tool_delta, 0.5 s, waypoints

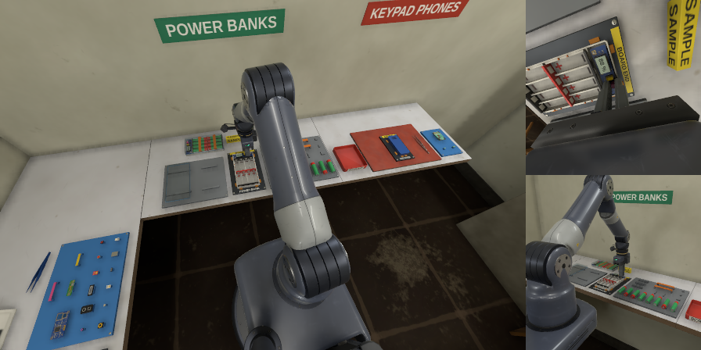R -70 712 604, 0 100 0, -20 0 98, 9. Base. Camera 1526, 0 83 56, 100 0 0

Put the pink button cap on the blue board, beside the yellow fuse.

R500499510500500500491 B500500500
